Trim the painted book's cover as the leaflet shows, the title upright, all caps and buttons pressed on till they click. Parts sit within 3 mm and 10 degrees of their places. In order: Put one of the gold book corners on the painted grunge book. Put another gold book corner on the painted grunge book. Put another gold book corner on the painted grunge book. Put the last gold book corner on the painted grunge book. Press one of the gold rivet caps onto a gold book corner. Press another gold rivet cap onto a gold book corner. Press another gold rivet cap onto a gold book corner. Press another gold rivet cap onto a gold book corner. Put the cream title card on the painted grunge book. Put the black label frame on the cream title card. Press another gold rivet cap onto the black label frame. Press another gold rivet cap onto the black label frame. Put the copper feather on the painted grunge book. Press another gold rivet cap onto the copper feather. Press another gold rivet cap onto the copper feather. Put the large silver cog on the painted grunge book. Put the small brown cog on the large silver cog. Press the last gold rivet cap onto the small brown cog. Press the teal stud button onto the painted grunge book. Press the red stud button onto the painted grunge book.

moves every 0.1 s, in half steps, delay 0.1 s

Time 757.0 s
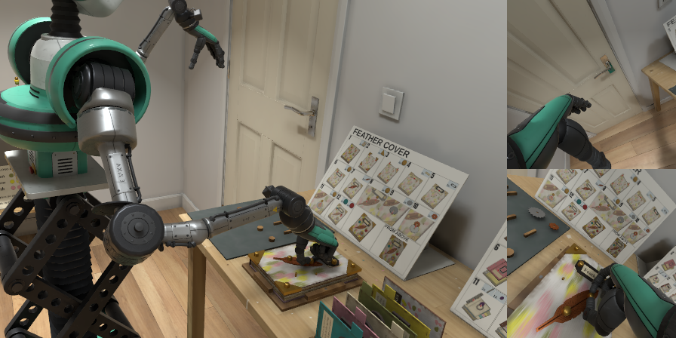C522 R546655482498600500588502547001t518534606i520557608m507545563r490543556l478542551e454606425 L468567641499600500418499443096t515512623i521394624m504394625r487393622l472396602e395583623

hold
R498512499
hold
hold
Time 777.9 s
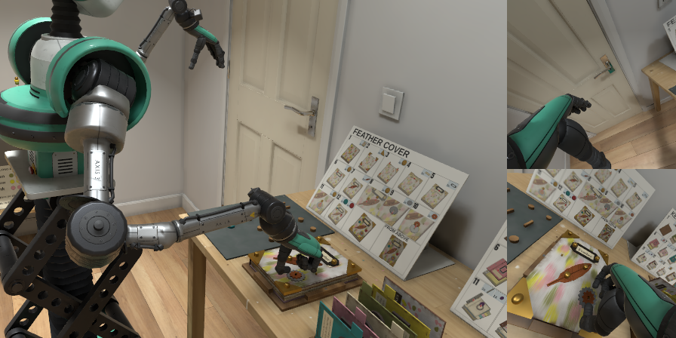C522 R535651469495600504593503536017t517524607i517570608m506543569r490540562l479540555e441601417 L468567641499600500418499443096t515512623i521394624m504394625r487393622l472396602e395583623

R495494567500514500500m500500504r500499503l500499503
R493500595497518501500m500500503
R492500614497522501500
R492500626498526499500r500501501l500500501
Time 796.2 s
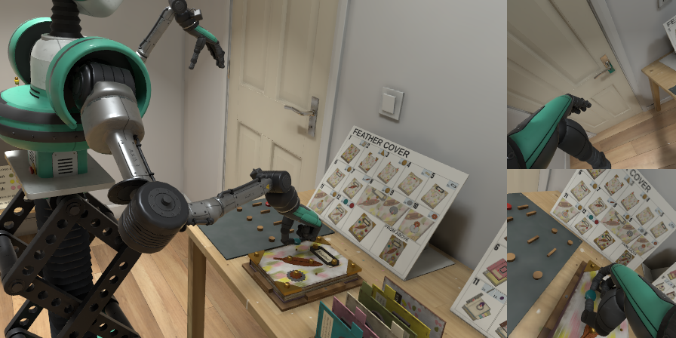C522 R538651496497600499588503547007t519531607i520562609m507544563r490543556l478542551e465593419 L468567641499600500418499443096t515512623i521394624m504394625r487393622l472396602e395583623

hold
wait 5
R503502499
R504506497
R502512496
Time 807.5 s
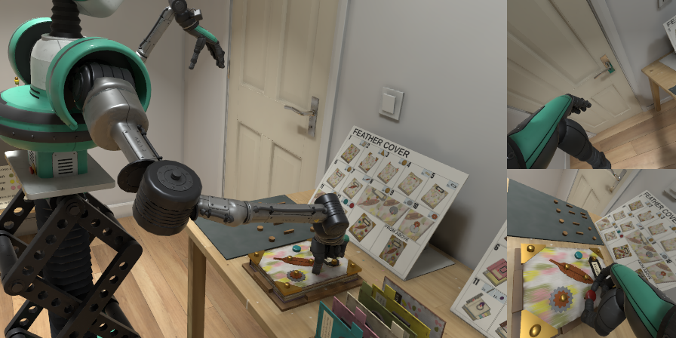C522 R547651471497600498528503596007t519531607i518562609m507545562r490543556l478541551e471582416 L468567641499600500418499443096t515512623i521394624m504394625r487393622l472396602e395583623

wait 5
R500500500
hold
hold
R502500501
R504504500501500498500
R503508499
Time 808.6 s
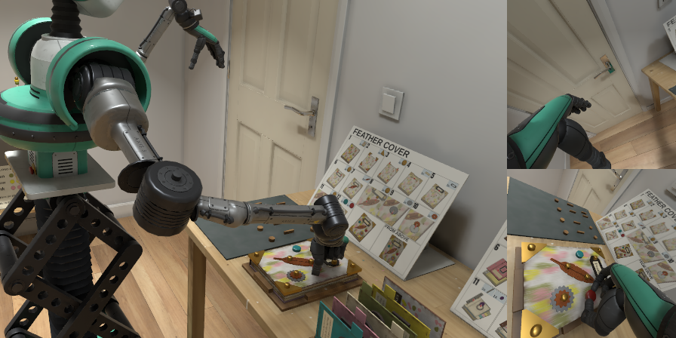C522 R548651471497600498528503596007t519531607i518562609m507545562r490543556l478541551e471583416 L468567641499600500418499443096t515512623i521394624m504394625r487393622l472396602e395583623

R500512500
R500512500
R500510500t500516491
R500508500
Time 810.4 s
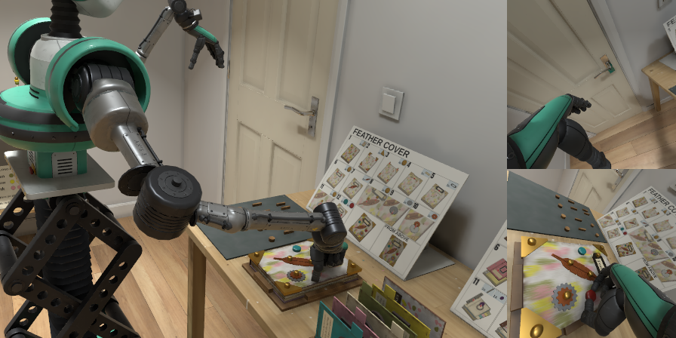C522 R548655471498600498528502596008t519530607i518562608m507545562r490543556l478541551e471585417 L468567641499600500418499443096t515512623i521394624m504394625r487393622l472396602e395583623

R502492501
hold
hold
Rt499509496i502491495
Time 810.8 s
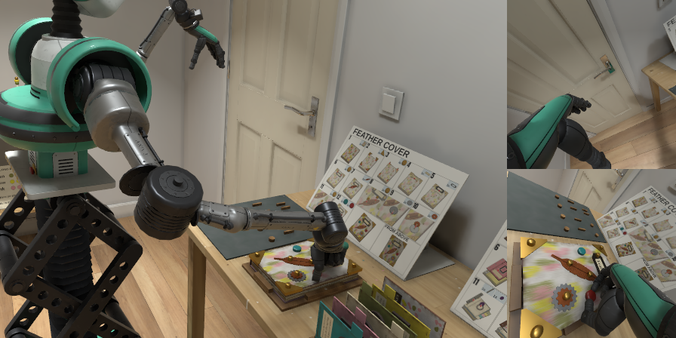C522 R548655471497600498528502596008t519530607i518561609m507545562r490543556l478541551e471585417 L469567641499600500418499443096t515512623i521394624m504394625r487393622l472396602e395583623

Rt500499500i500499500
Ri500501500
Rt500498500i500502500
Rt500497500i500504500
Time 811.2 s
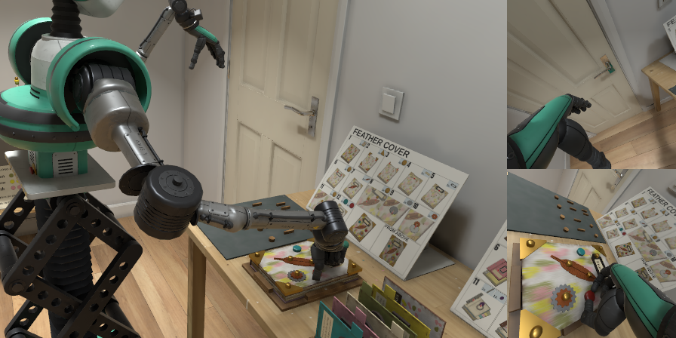C522 R548654471498600498528502596008t519530607i518561609m507545562r490543556l478541551e471584417 L468567641499600500418499443096t515512623i521394624m504394625r487393622l472396602e395583623

Rt499493501i499508499m500499504r500498504l500500502
Rt498491499i498511499m500498507l500499503
Rt498494499m500498508r500498507l501498506
Rm500499507r500499505
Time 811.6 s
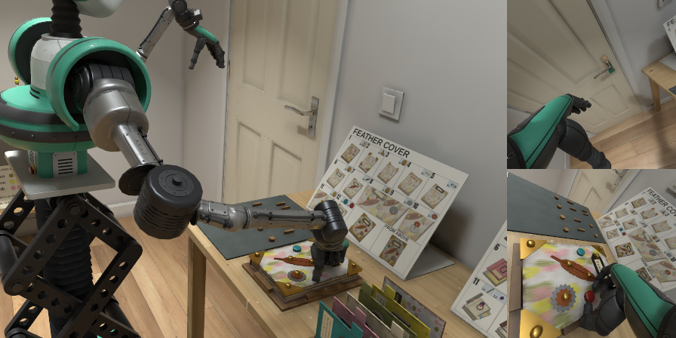C522 R548654471498600498528502596020t517522607i517571608m507543567r490541559l478541553e471584417 L468567641499600500418499443096t515512623i521394624m504394625r487393622l472396602e395583623

Ri500501500m500500505r500500504l500500503
Rr500500502l500500502
Rr500500502l500500502
R500492500m500501501r500500502
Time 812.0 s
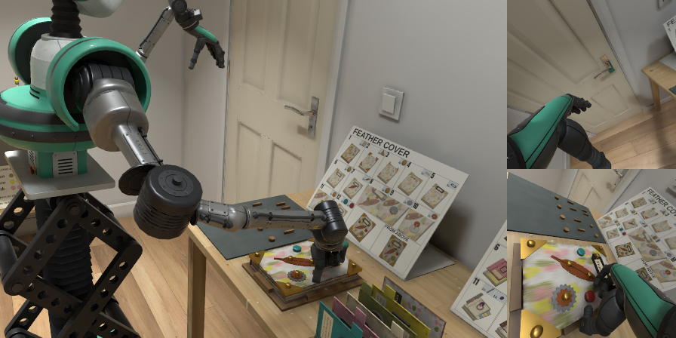C522 R548654471498600498528502596023t516520606i516574608m507543573r490541564l478540557e471584417 L468567641499600500418499443096t515512623i521394624m504394625r487393622l472396602e395583623

R500482500
R498464499500502500500r500500501l500500501
R498442499500504500500
R497418501500514500500
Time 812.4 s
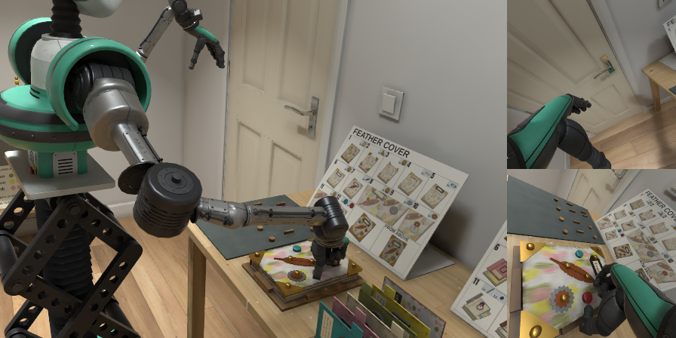C522 R548649471498600498529502596023t516520606i516574608m507544574r490541566l478539559e470580415 L468567641499600500418499443096t515512623i521394624m504394625r487393622l472396602e395583623

R496400503500528500500
R495402502501544503500
R494414499501558503500l501500500
R494434499500560500500
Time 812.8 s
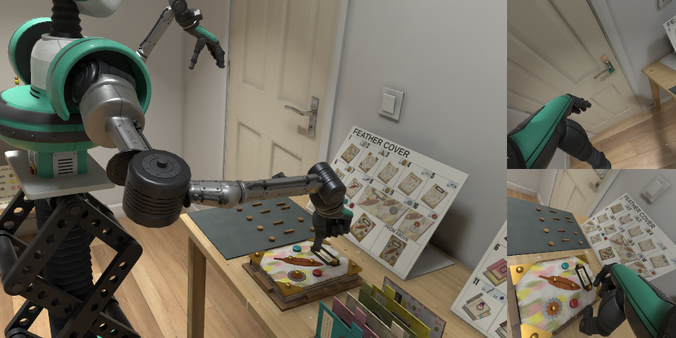C522 R547630471497600499551502586023t516520606i516574608m507544574r490541566l478539560e465576409 L468567641499600500418499443096t515512623i521394624m504394625r487393622l472396602e395583623

R496458500500552500500
R498478499500538500500
R500492500500522500500
R500500500500510500500
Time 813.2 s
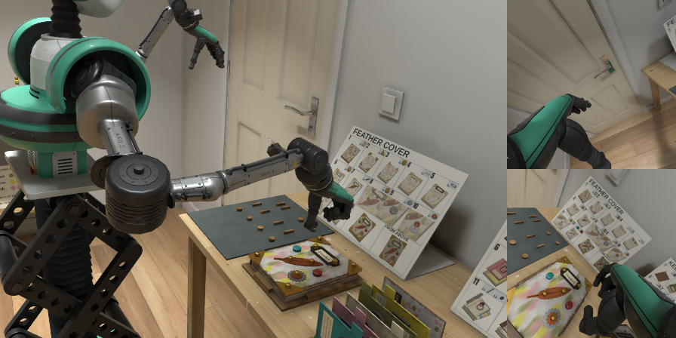C522 R547622470498600499577502564023t516520606i516574608m507544574r490541566l479539560e461577408 L468567641499600500418499443096t515512623i521394624m504394625r487393622l472396602e395583623

hold
hold
hold
hold
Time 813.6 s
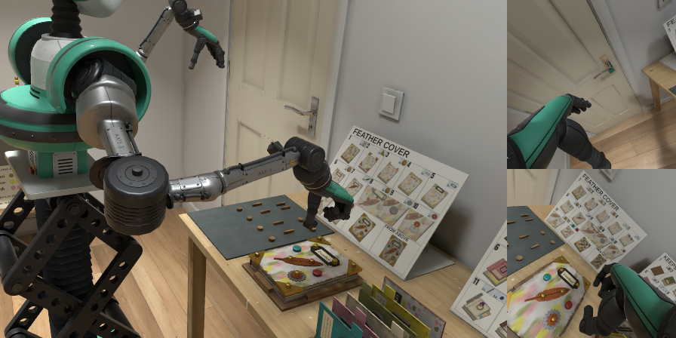C522 R547623470498600499579502562023t516520606i516574608m507544574r490541566l479539560e460577408 L468567641499600500418499443096t515512623i521394624m504394625r487393622l472396602e395583623

hold
hold
hold
hold
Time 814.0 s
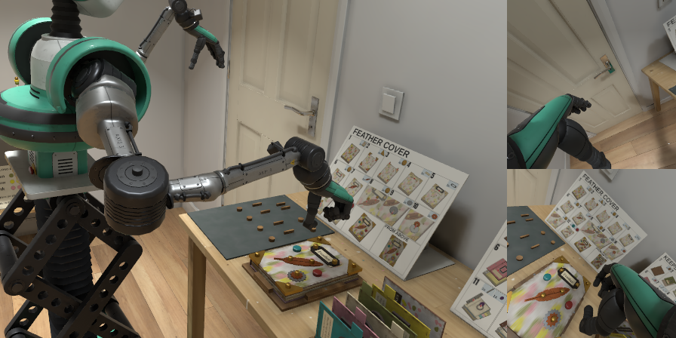C522 R547623470498600499578502562023t516520606i516574608m507544574r490541566l479539560e461577408 L468567641499600500418499443096t515512623i521394624m504394625r487393622l472396602e395583623

hold
hold
hold
hold
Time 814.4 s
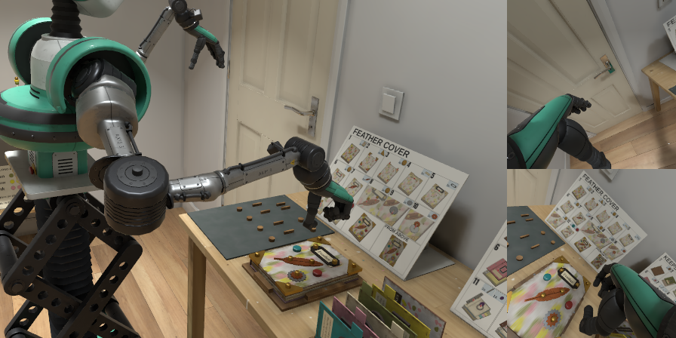C522 R547623470498600499578502562023t516520606i516574608m507544574r490541566l479539560e461577408 L468567641499600500418499443096t515512623i521394624m504394625r487393622l472396602e395583623

done
